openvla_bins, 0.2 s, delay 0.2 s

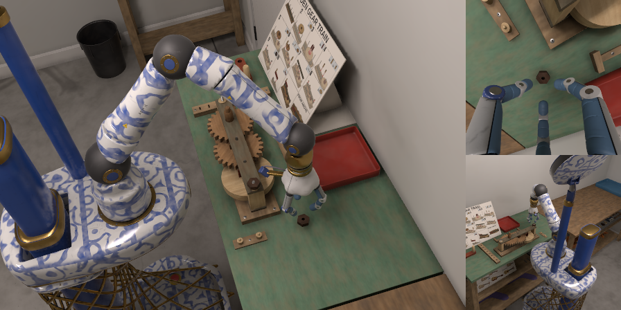R 176 127 1414, 12 64 76, 71 -59 39, 41, tips 0 -29 147, 25 14 147, -25 14 147. Base. Camera 2092, -13 -65 -75

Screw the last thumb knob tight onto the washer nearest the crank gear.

130 137 138 128 128 128 75 128 128 128 128 128 128 128 128 128 128 128 128
